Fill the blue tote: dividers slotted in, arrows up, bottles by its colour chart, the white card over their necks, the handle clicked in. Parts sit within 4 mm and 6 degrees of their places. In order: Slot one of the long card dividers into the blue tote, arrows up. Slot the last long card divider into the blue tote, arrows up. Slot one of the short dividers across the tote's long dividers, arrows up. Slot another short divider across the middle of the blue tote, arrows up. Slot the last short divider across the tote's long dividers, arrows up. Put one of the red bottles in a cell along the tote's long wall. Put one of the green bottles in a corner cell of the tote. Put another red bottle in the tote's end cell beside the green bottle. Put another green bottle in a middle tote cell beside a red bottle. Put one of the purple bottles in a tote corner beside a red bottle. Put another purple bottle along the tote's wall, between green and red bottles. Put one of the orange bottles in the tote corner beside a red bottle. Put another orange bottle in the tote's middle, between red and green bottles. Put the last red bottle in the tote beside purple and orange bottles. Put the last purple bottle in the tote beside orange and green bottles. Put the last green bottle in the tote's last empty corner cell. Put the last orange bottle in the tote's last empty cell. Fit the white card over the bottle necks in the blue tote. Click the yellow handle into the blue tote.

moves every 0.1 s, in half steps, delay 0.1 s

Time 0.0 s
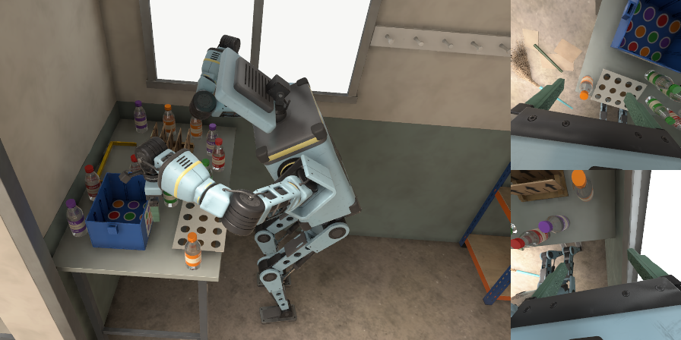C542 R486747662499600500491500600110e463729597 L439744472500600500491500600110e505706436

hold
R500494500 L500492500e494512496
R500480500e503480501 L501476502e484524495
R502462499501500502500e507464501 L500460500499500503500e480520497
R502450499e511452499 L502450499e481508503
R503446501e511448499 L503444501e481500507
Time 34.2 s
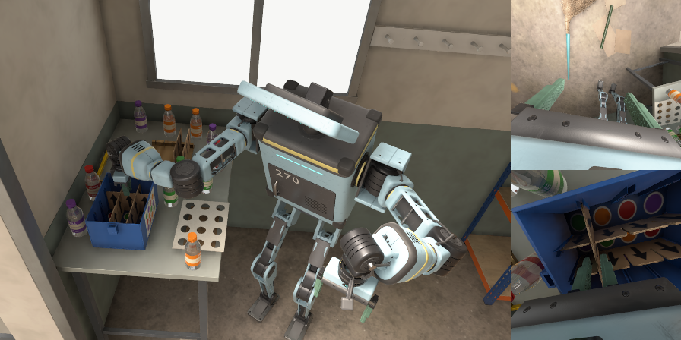C542 R395784531499600499496499400018e460726489 L566725379500600500415500552110e629703408

R521416550500526500500
R532444580501540497503
R538476597499550498500
R543504606500556500500
R543516608500558500500
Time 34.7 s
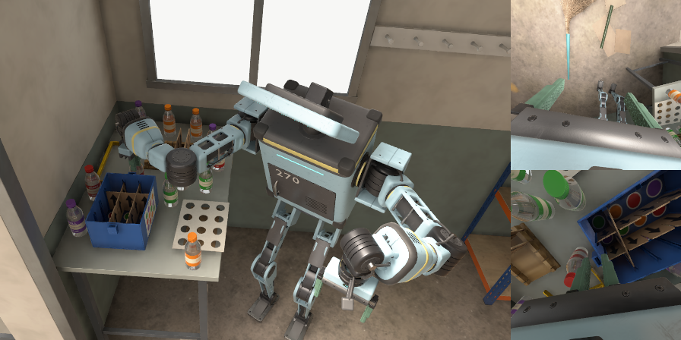C542 R403771550499600499464498407021e456719492 L566726379500600500415500552110e629703408

R544516605502556499500
R545518607502556499500
R543518608500556500503
R543518606500556500500
R543518606501556497500
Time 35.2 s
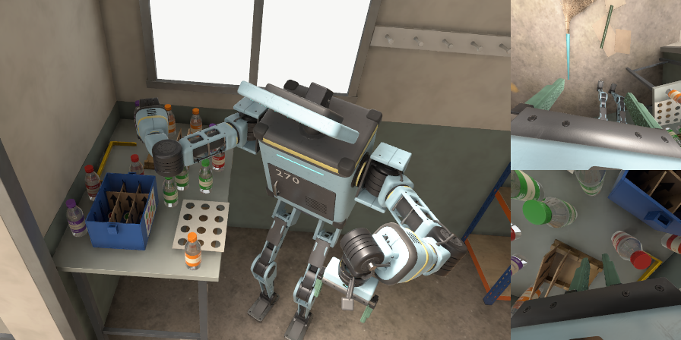C542 R417777583499600499417498444024e441722509 L566725379500600500415500552110e629703408

R543516606502556499500
R544516605500556500500
R543516602500552500500
R538516593500548500500
R527512571502538499500
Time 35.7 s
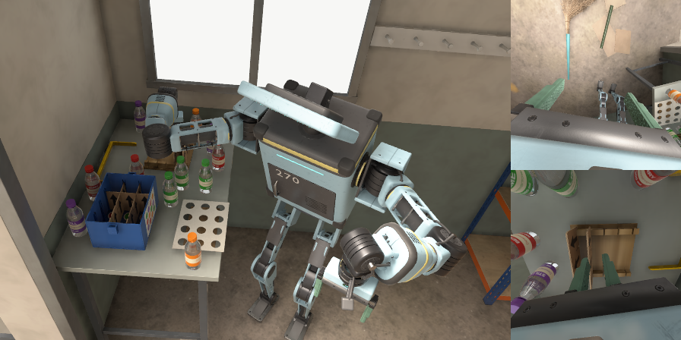C542 R428782611499600499400499492024e429723534 L566725379500600500415500552110e629703408

R520508548502526499500
R510504524500512500500
hold
hold
hold
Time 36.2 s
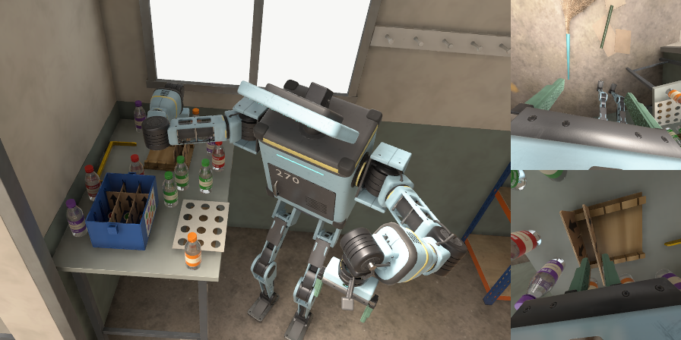C542 R431783617499600499400499504024e428723541 L566726379500600500415500552110e629703408

hold
R500514500
R500530500500500500496
R500538500
R500538500500500500495
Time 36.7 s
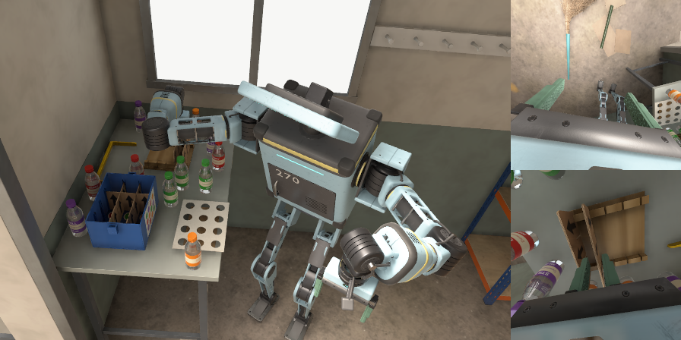C542 R431788617499600499400499504020e428725541 L566726379500600500415500552110e629703408

R500536500
R499530498
R499516498
R500504500502500499494
hold
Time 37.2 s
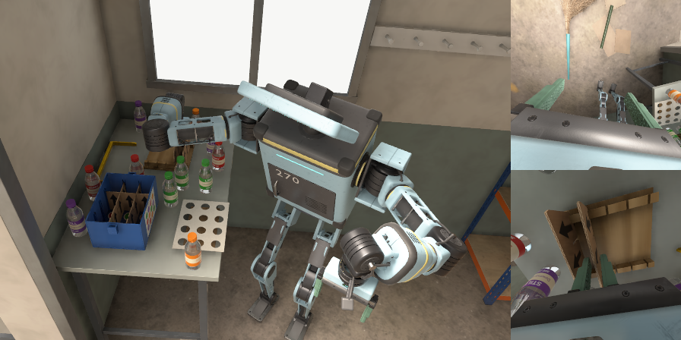C542 R431795617499600499400499504012e428726541 L566725379500600500415500552110e629703408

R500500500500500500496
hold
R500500500500500500497
hold
R500496500
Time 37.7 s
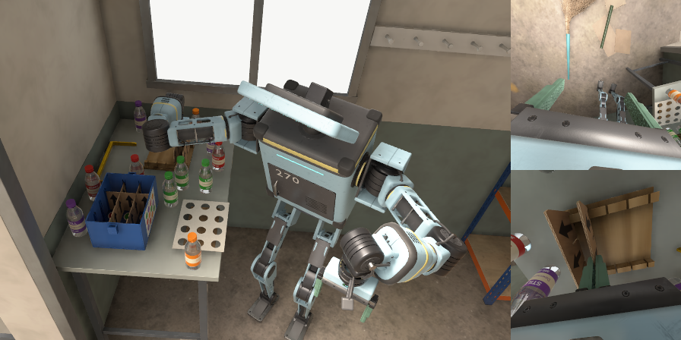C542 R431795617499600499400500504002e428726541 L566725379500600500415500552110e629703408

R500472500
R500442500500500500497
R500412500
R500392500
R499384494500498500504
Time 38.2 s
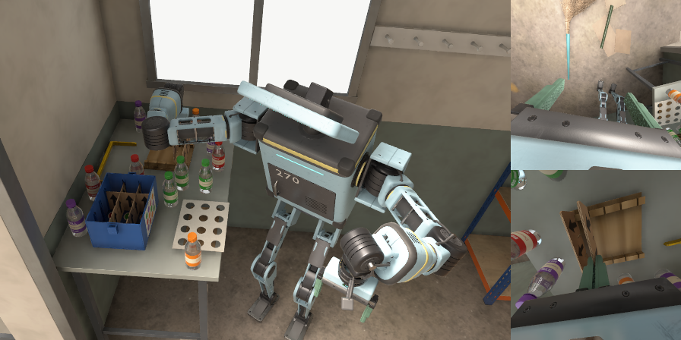C542 R431779617500600500400500504002e428723540 L566725379500600500415500552110e629703408

R495382482498494501500e502458490
R485396456498480501500e510446461
R475416428500466500500e524430432
R467450404500458500500e534448409
R462478389500452500500e543478400
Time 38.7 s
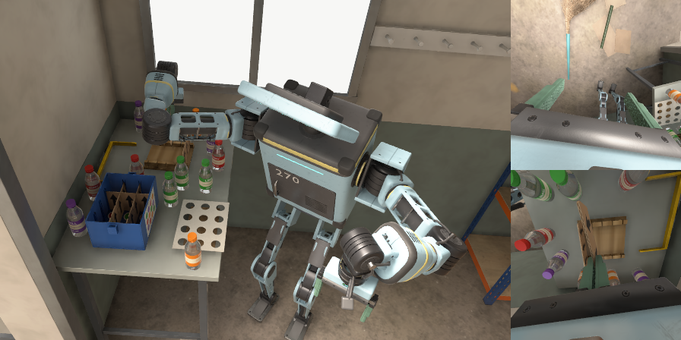C542 R427752606499600500401499485002e431710531 L566725379500600500415500552110e629703408

R459496384499448498500
R457500385499448498500
R459502384500448500500
R459500384498448501500
R459500384498448501500
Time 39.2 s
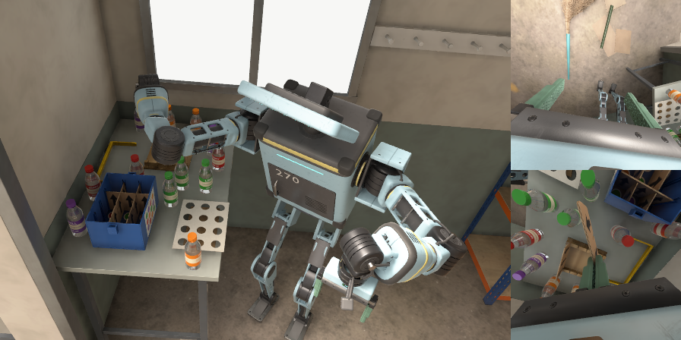C542 R414750571499600500423499436002e447708501 L566726379500600500415500552110e629703408

R459500384500448500500
R459500384500448500500
R460500386498450501500
R459500384498448501500
R460502386500448500500
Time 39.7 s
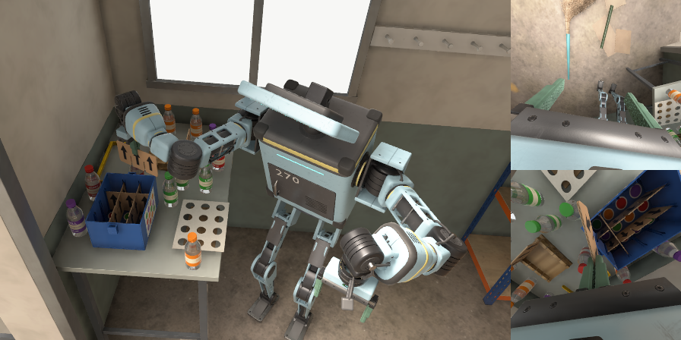C542 R403750538499600500463499407002e461709488 L566725379500600500415500552110e629703408

R461502387500450500500
R464506397498454501500
R476520431498470501500
R487532466498486501500
R494524488498494501500
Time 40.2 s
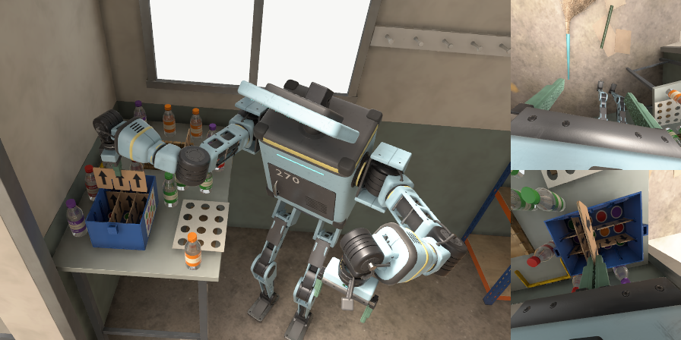C542 R395754516499600499497499400002e466712485 L566726379500600500415500552110e629703408

hold
hold
hold
R498516501
R498532501
R501542502
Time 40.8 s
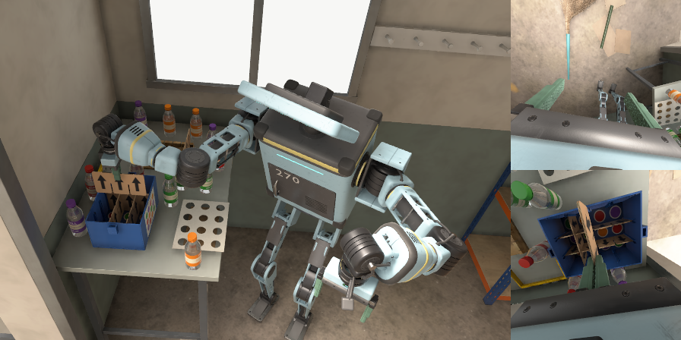C542 R395756515499600499498499400002e466713485 L566725379500600500415500552110e629703408

R501544502
R500542500
R500536500
R502532499
R500530500
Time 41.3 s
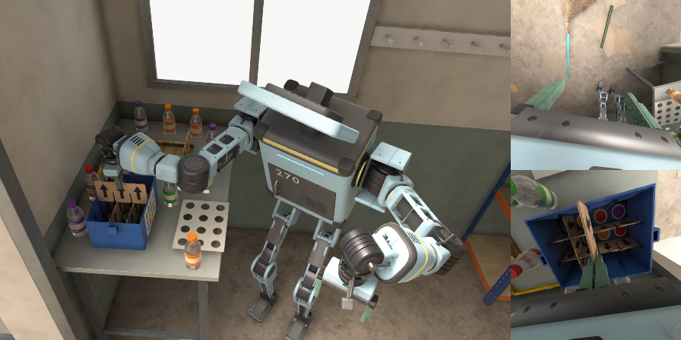C542 R395768515499600499498499400002e466720484 L566726379500600500415500552110e629703408

R500534500
R500540500
R500548500
R500552500
R500554500
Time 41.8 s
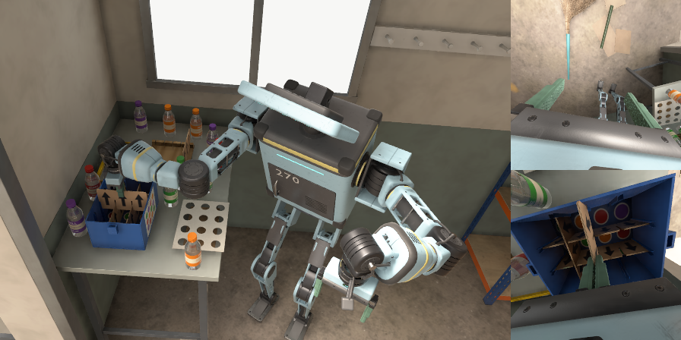C542 R395778515499600499498499400002e467725484 L566725379500600500415500552110e629703408

R500552500
R500550500
R500544500500500500500
R500534500
R500520500
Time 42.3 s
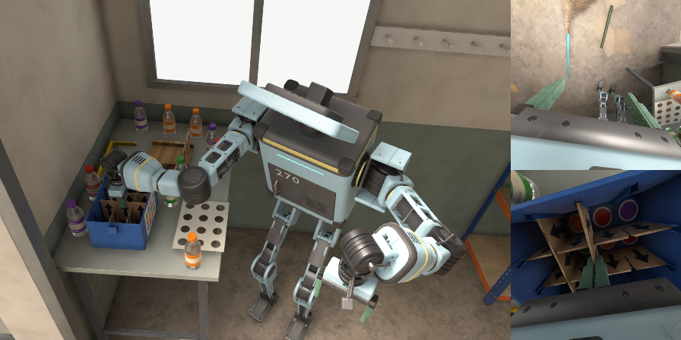C542 R395793515499600499498499400002e467733486 L566726379500600500415500552110e629703408

R500510500
hold
hold
R500502500500500500516
hold
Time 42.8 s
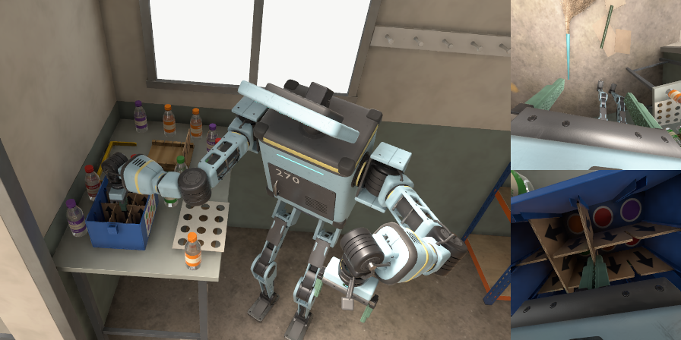C542 R395795515499600499498499400002e467734486 L566725379500600500415500552110e629703408

hold
hold
R500484500
R500458500
R503428505500502500500
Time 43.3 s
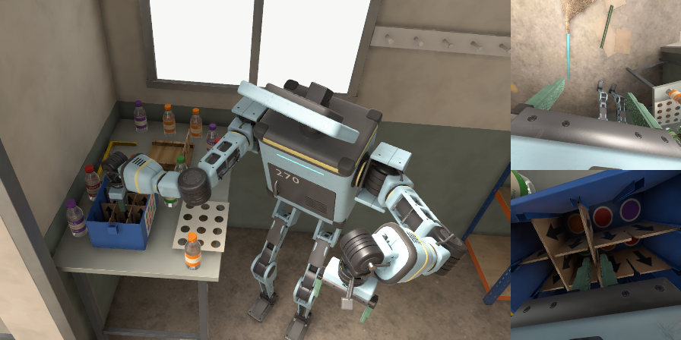C542 R395791515499600499498499400018e467732485 L566725379500600500415500552110e629703408

R506406512500506500500
R515406535500516500500
R530424568500530500500
R541458594499542498503
R546490604499546498500
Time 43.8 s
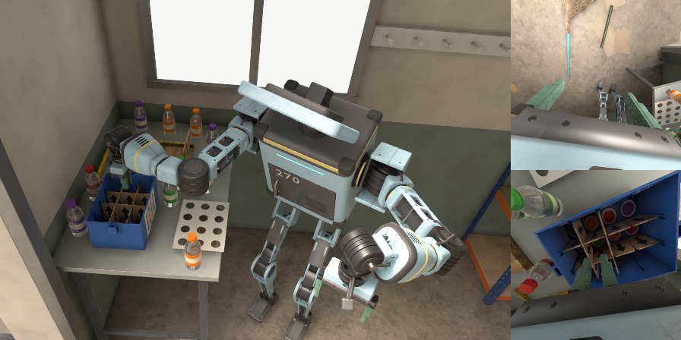C542 R401770529499600499476498403021e465721485 L566726379500600500415500552110e629703408

R549510610502548499500
R549514610502550499500
R549514610502550499500
R549516610500548500500e452502538
R548516608500548500500
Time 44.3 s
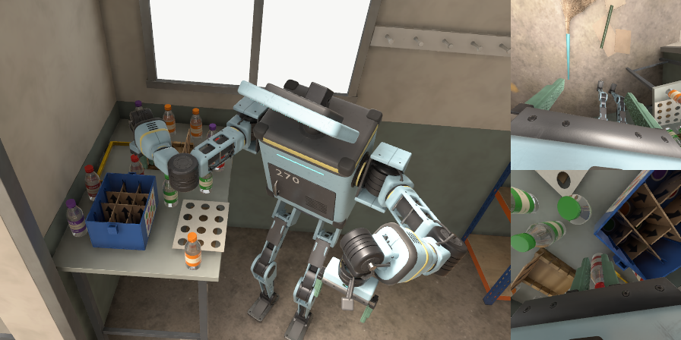C542 R413774556499600499439499421021e458723491 L566726379500600500415500552110e629703408

R549516610502550499500
R549514610502550499503
R548514608500548500500
R548514608500548500500
R550516607502548499500
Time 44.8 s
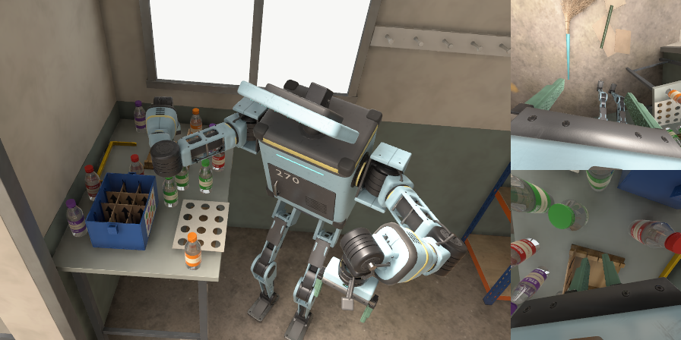C542 R428779589499600499407498462024e438725513 L566725379500600500415500552110e629703408

R550516607502548499500
R546514604500546500500
R539510590500540500500
R529508566500530500500
R517504538502516499500
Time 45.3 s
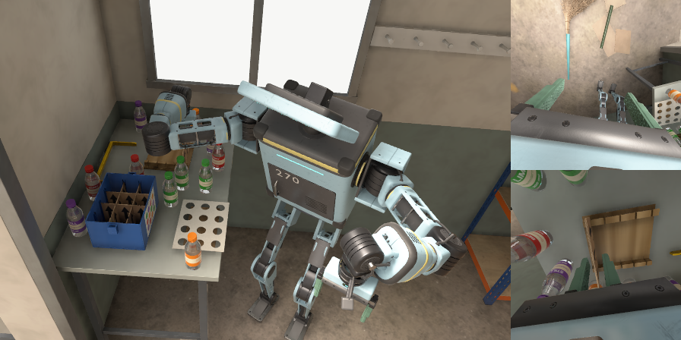C542 R440782614499600499400499499024e429726535 L566725379500600500415500552110e629703408

R507502514502506499500
hold
R500500500
hold
R500508500
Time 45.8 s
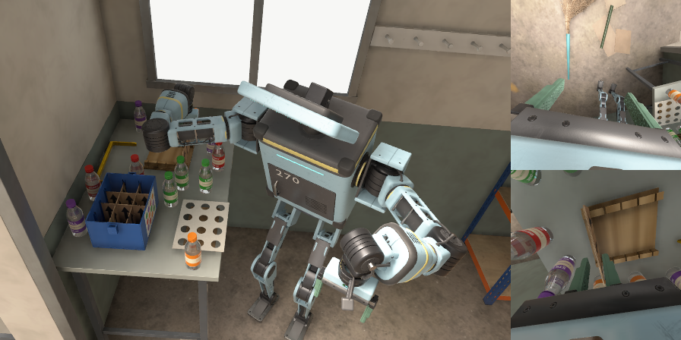C542 R441783617499600499400499504024e428726541 L566726379500600500415500552110e629703408

R500522500
R500534500500500500496
R500540500
R500538500
R500534500
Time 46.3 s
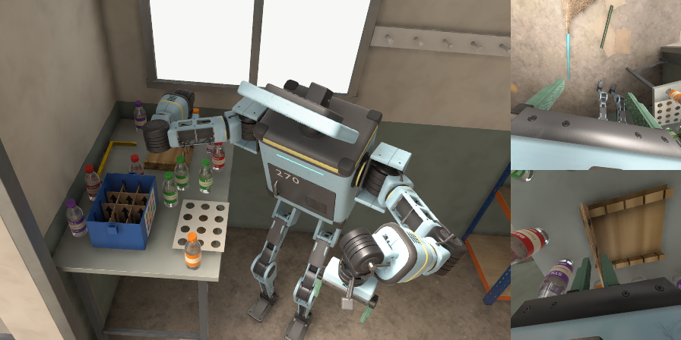C542 R441791617499600499400499504020e428727541 L566725379500600500415500552110e629703408

R498524501
hold
R499500498500500500494
hold
R502500499500500500494
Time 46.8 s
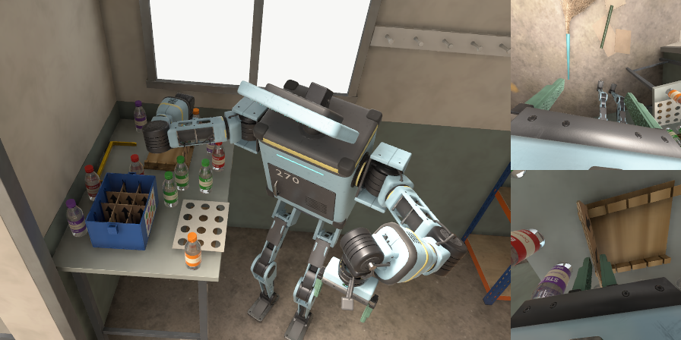C542 R441794617499600499400499504014e428728541 L566725379500600500415500552110e629703408

hold
R500500500500500500497
hold
R500500500500500500497
hold
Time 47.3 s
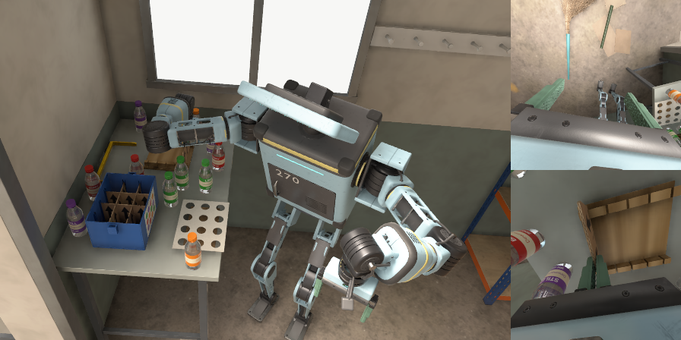C542 R441794617499600499400499504002e428728541 L566726379500600500415500552110e629703408

R500484500
R500458500
R500426500
R500398500500500500504e499484498
R498380496500498500500
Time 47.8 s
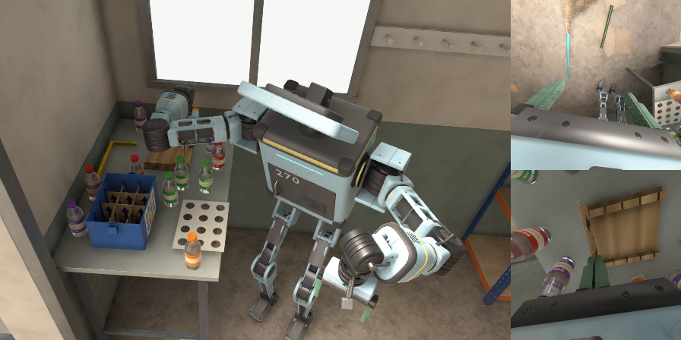C542 R441779617499600500400499504002e428725540 L566725379500600500415500552110e629703408

R495378489500496500500e499446494
R488388468498488501500e505416470
R477410438497476499500e519416436
R466436410499464498500e534436404
R457468392500458500500e545470390
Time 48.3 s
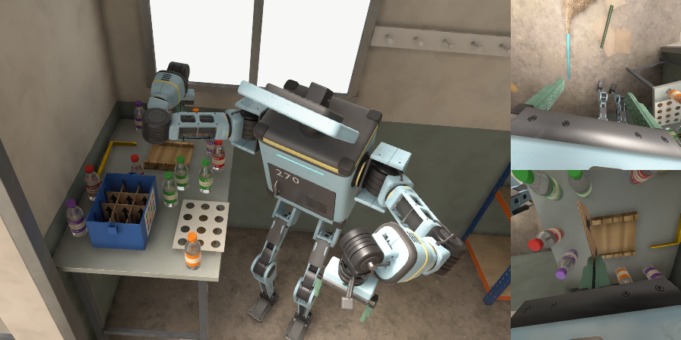C542 R436752604500600499401500486002e432707527 L566725379500600500415500552110e629703408

R455490384500456500500e553498388
R454500382500454500500
R454502382500454500500e567500406
R455500384497454499500e572476416
R453500385498454501500e573476427
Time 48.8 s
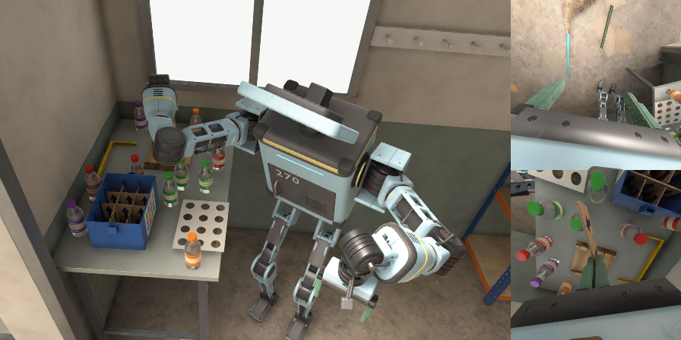C542 R425751575500600500414500449002e445708504 L566726379500600500415500552110e629703408

R452500383500454500500
R455500384500456500500
R454500382498454501500
R453500385498456501500
R455500384500456500500
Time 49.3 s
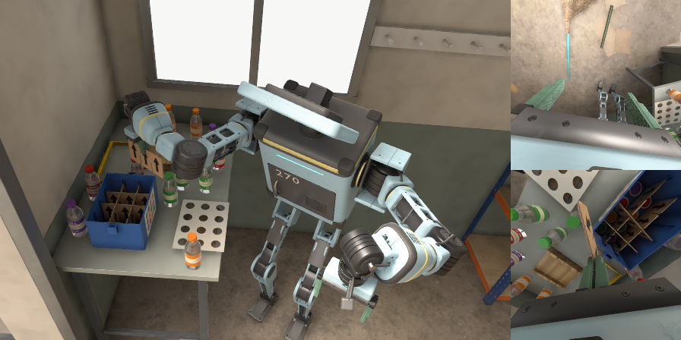C542 R411750542499600500444499417002e463706487 L566726379500600500415500552110e629703408

R455500384500454500500
R454500382498454501500
R454502387498456501500
R456502390498458501500
R465512413498466501500
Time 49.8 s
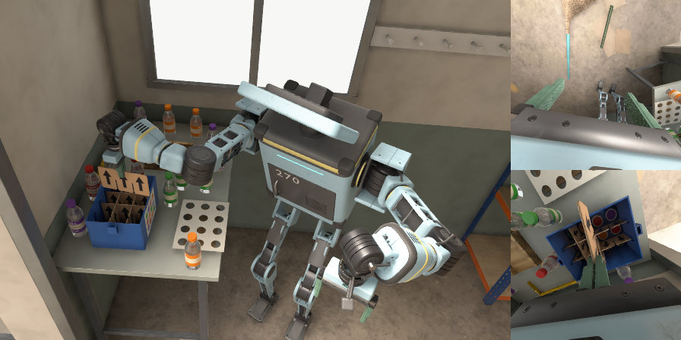C542 R399750510500600500484500401002e471708483 L566726379500600500415500552110e629703408

R478528448498480501500
R489530479498490501500
R496516496
R498502501500500500500
hold
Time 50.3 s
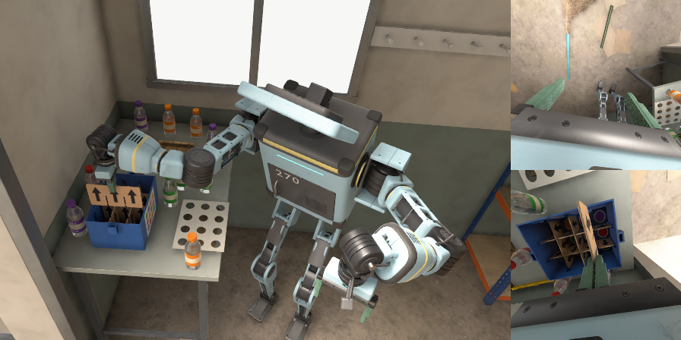C542 R395755500499600499498499400002e470710482 L566725379500600500415500552110e629703408

hold
R499516503
R498534501
R498544501
R500544500
R500540500
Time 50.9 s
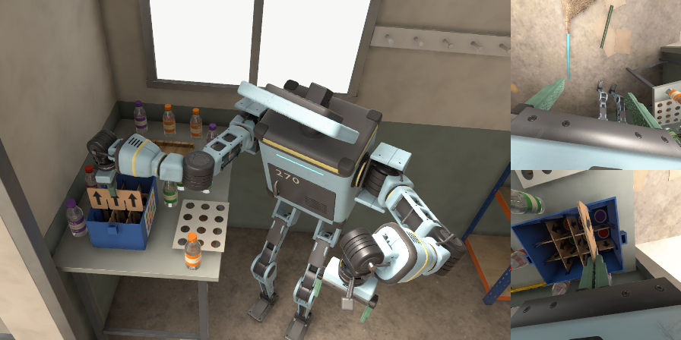C542 R394761500499600499498499400002e470714482 L566726379500600500415500552110e629703408

R500536500
R500532500
R500532500
R500534500
R500540500
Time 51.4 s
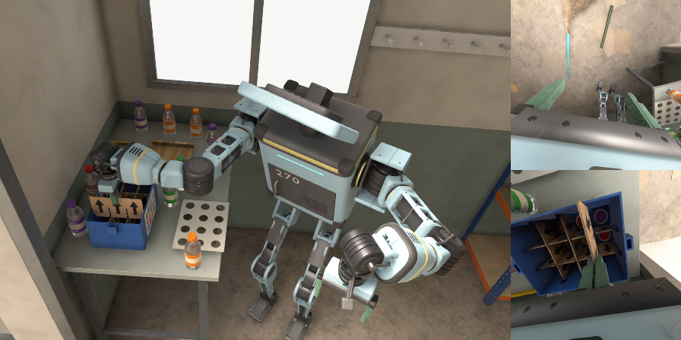C542 R394771500499600499498499400002e470719482 L566725379500600500415500552110e629703408

R501548502
R500552500e501520502
R500554500
R500554500
R501550502
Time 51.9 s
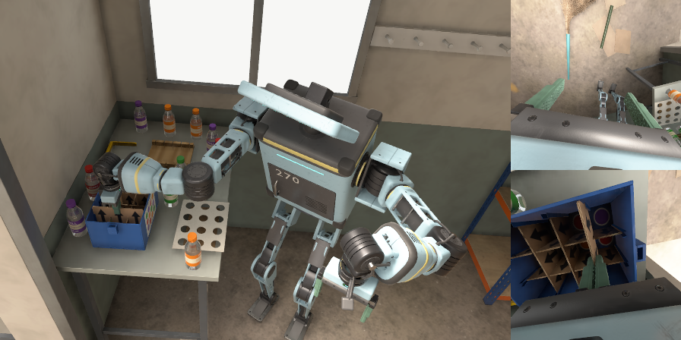C542 R394784499499600499498499400002e470725482 L566725379500600500415500552110e629703408

R500544500
R500534500
R500522500
R500510500
hold
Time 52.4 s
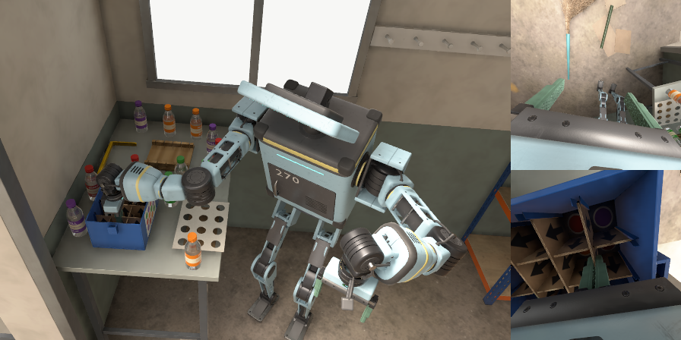C542 R394795499499600499498499400002e470731483 L566725379500600500415500552110e629703408

hold
R500500500
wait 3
R500500500500500500516
hold
hold
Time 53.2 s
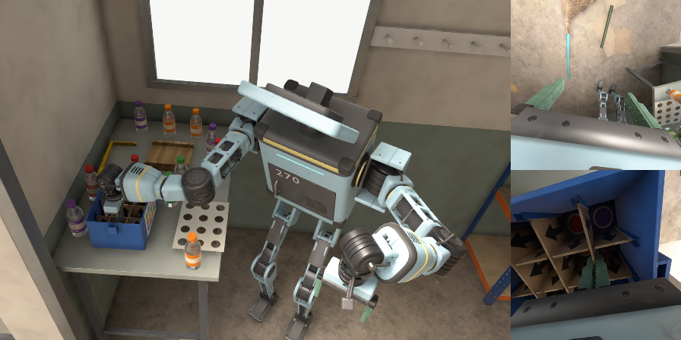C542 R394795499499600499498499400017e470731483 L566726379500600500415500552110e629703408

hold
R500498500
R500478500
R500452504500502500506
R501438533500512500500
R501434569500524500511
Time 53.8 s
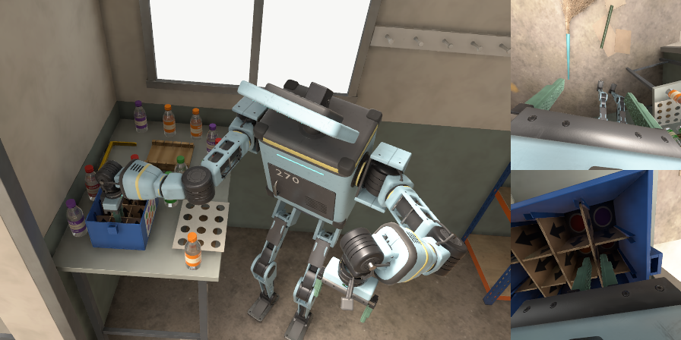C542 R394788500499600499496499400024e470726483 L566725379500600500415500552110e629703408

R501446596500536500500
R501464612500542500508
R501474618500544500500
R502474620499544498508
R502474620501544497500
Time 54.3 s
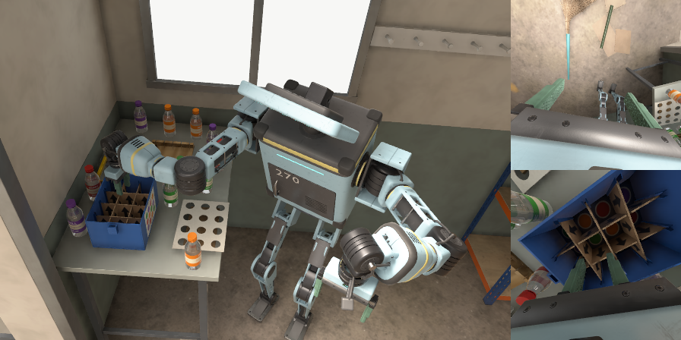C542 R395777526499600499465498407039e462722487 L566726379500600500415500552110e629703408

R501472621502544499507
R501474616501542502500
R502476611500540500504
R502480589500534500500
R501486564500524500500
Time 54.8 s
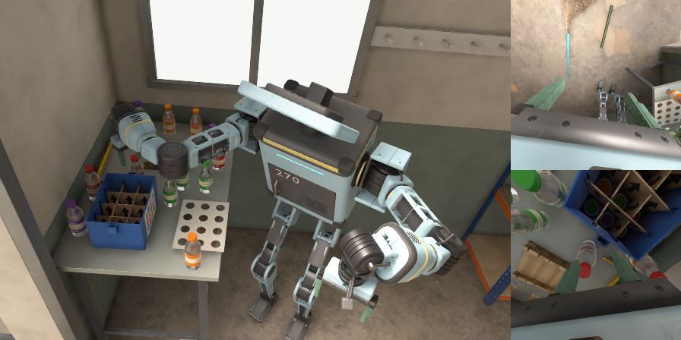C542 R396769561499600499427499431058e445717503 L566725379500600500415500552110e629703408

R500492536502512499500
hold
hold
hold
hold
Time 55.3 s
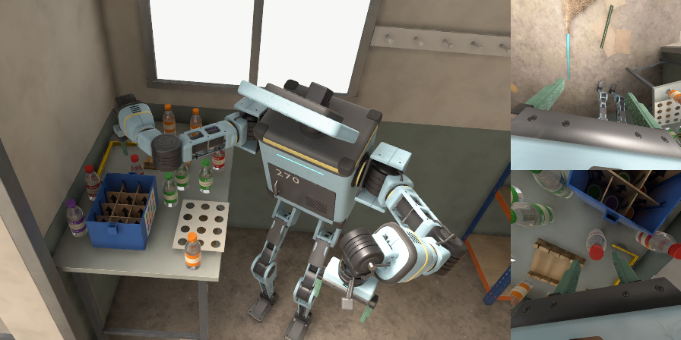C542 R396768568500600499422499437058e443717506 L566726379500600500415500552110e629703408

R500522500500500500492
R500542500
R500550500500500500492
R499544498500500500494
R500524500
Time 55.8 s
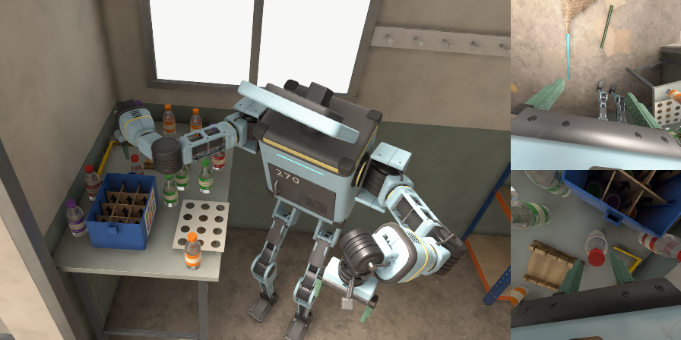C542 R396775568500600499422499437049e443721506 L566726379500600500415500552110e629703408

R500506500500500500492
hold
R500500500500500500492
hold
R500500500500500500492
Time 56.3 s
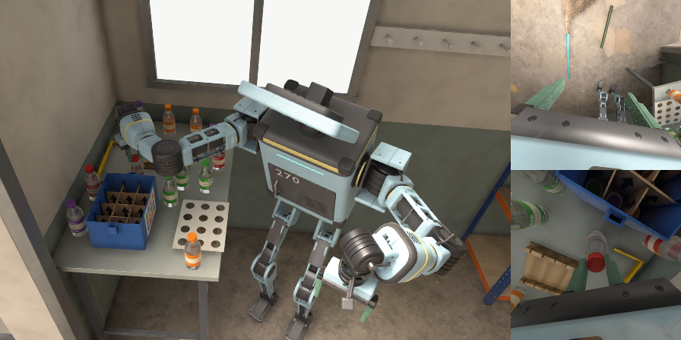C542 R396778568500600499422499437030e443722506 L566725379500600500415500552110e629703408

hold
R500496500
R500474500
R500442500
R500410500
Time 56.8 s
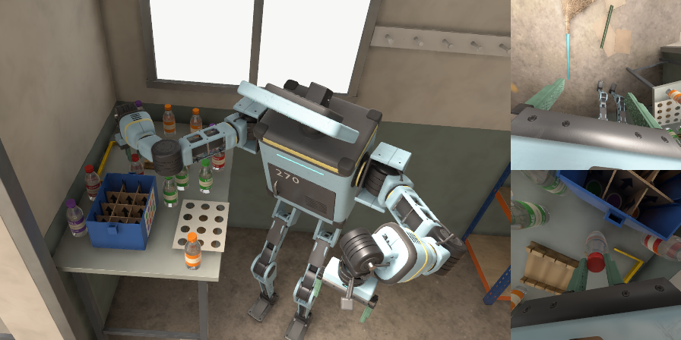C542 R396775568500600499422499437030e443719506 L566725379500600500415500552110e629703408

R499388498501502502500
R496380493501508502500
R495384480500520500500e510426502
R488406463500538500500e518428495
R480432447499552503500e523444488
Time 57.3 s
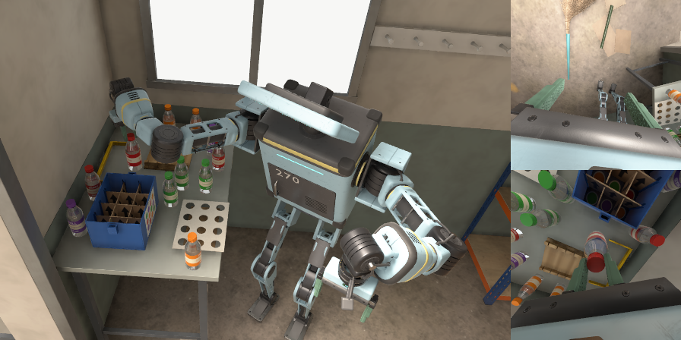C542 R395745565500600500415500447030e445701506 L566725379500600500415500552110e629703408

R479460441500558500500e525464483
R478478439500560500500e517486485
R478490439500562500500e513508482
R479498441500562500500e516500483
R479500441500562500500e514488488
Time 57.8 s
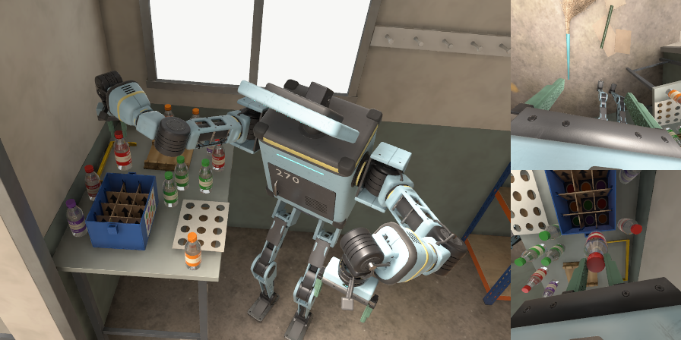C542 R389737550499600499400499494030e449698502 L566725379500600500415500552110e629703408

R479496441498560501500e514494488
R479498441500562500500e508508489
R479500441500562500500e504512491
R479498441500560500500e504510494
R482496446500556500500e503506496
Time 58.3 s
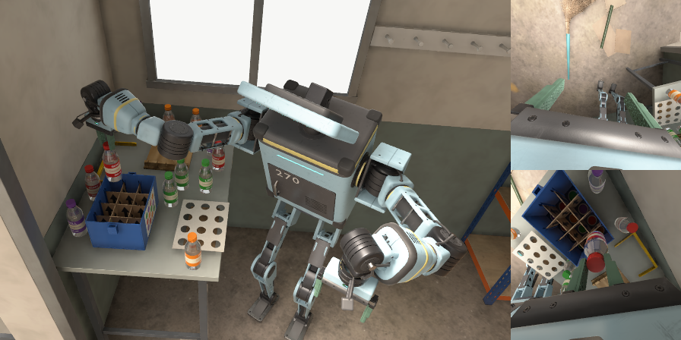C542 R383737532499600499417500555030e452699499 L566725379500600500415500552110e629703408

R485500458500544500500e499508498
R490498471498532501500e500502500
R495498487e500500500
R498498496500504500500e498500501
hold
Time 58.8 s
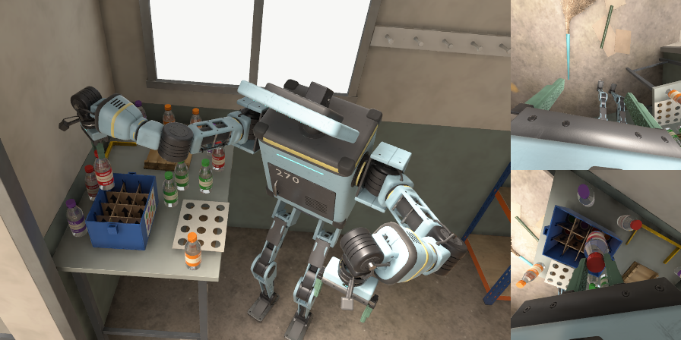C542 R380737524499600499437501578030e452700499 L566725379500600500415500552110e629703408

hold
hold
hold
R502522499
R502548499
